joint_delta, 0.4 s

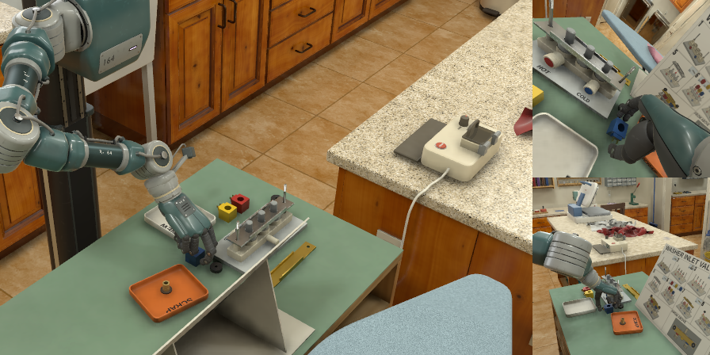R joints 87 54 -122 124 26 -60 96, 465 -152 876, -1 0 -100, 100 1 -1, 51, tips 15 14 125, 23 79 126, 6 80 126, -10 41 66, -21 39 59. Torso joints 746. Base. Camera 1312 -1154 2045, -45 67 -59, 81 59 5

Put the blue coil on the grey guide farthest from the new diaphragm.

R501501500499499501500489t500506500i500495500m500495500r500500499l500500499 B500500500
